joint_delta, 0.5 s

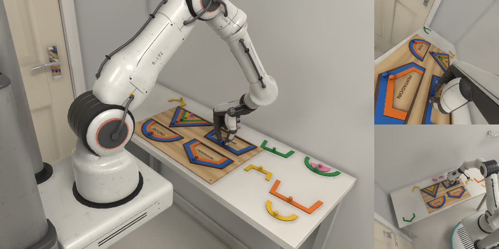R joints 8 39 103 37 59 -142, 595 61 32, 0 2 -100, 19 98 2, 8, tips 21 45 176, 22 85 178, 9 63 92, -14 60 82, -31 57 76. Torso joints 551. Base. Camera -235 -553 690, 62 60 -51, 71 -70 3

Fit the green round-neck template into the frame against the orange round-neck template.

R509480497475520511497t501502500i500501500m500497511r500498507l501498507
